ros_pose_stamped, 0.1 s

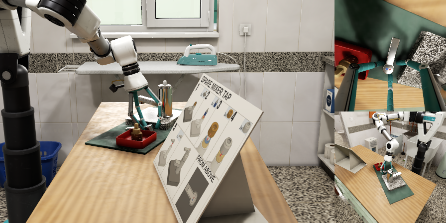R 523 -130 24, 27 -2 -96, 55 83 13, 42, tips 0 -28 200, 24 13 200, -23 14 200. Camera 656 -1568 484, -5 96 -27, 100 5 0
pose: {position: {x: 0.5231, y: -0.1301, z: 0.0241}, orientation: {x: 0.294, y: 0.946, z: 0.029, w: 0.135}}
gripper: {position: 0.0419}
thumb: {thumb_x: 0.0000, thumb_y: -0.0276, thumb_z: 0.1997}
index: {index_x: 0.0238, index_y: 0.0132, index_z: 0.1996}
middle: {middle_x: -0.0235, middle_y: 0.0138, middle_z: 0.1997}

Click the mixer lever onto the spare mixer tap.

pose: {position: {x: 0.5229, y: -0.1312, z: 0.0224}, orientation: {x: 0.331, y: 0.933, z: 0.024, w: 0.135}}
gripper: {position: 0.0421}
thumb: {thumb_x: 0.0000, thumb_y: -0.0258, thumb_z: 0.1997}
index: {index_x: 0.0251, index_y: 0.0150, index_z: 0.2006}
middle: {middle_x: -0.0239, middle_y: 0.0134, middle_z: 0.1996}
